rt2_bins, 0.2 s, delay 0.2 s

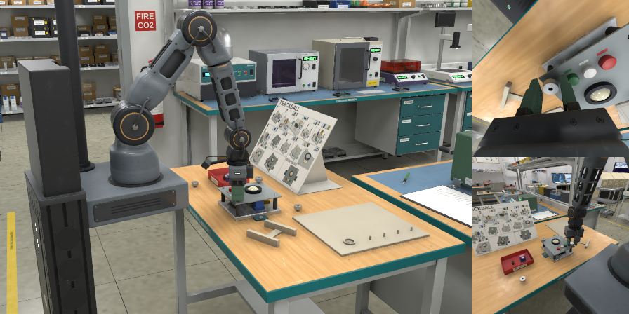R 364 -62 86, 1 0 -100, 51 86 1, 32. Base. Camera -352 -1328 666, 47 83 -30, 87 -49 0

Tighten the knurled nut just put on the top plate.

0 128 128 128 128 128 215 168 128 128 128
